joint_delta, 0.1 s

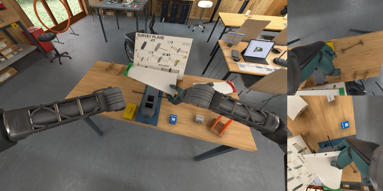R joints 46 68 -46 127 50 -72 -133, 563 -284 271, 97 11 -22, -21 -4 -98, 19, tips 15 29 124, 22 62 125, 3 63 125, -12 64 121. L joints 107 19 -113 98 70 -64 -98, 616 18 254, 93 -8 -35, 35 -3 94, 44, tips 15 -18 124, 21 -77 125, 4 -76 125, -12 -77 122. Torso joints 428. Base. Head -17 52. Camera 232 -22 725, 58 -18 -79, -29 -96 0

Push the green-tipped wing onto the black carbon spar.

R507469489488488500482485t502532487i499484495m501490496r499499499 L492442505438510475540499t500500500i500501500m500501500r500500500 B500500500
